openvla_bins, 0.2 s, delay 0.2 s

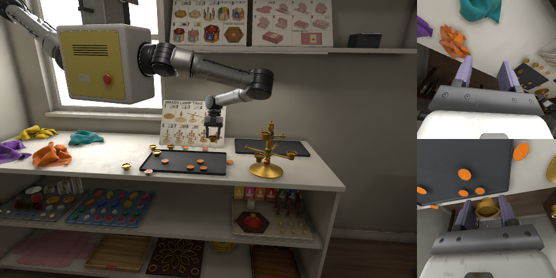R 23 -15 1222, -4 99 9, 99 5 -10, 47. L -739 -320 1380, -1 94 35, 95 -10 30, 52. Base. Camera 570, 1 -94 -35

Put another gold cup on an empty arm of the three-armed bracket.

168 111 131 128 153 139 114 128 128 128 128 128 128 142 128 128 128
